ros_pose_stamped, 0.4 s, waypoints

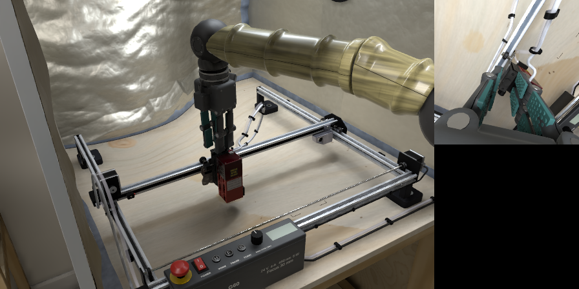R 1010 -19 174, -1 0 -100, -97 -26 1, 26. Camera 267 352 649, 77 -38 -51, -47 -88 -5
pose: {position: {x: 1.0098, y: -0.0192, z: 0.1737}, orientation: {x: 0.794, y: -0.608, z: -0.003, w: 0.005}}
gripper: {position: 0.0256}

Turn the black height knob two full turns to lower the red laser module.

pose: {position: {x: 1.0095, y: -0.0185, z: 0.1711}, orientation: {x: 0.921, y: -0.390, z: -0.003, w: 0.003}}
